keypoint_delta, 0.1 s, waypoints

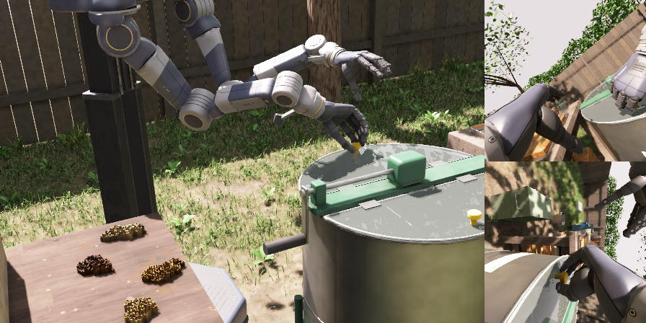R 258 543 1317, 53 74 -41, 61 0 79, 20, tips 15 27 125, 21 61 125, 4 62 126, -12 54 122, -28 59 109. L 326 434 1480, 40 71 -58, -40 71 58, 96, tips 15 12 123, 21 -106 124, 4 -106 125, -13 -107 122, -28 -104 102. Camera 1488, -2 40 92, 100 6 0

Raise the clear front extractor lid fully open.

R501500499510499515488499485t502524493i499486496m500494497r500502500l500500500 L501499499497501503498503500
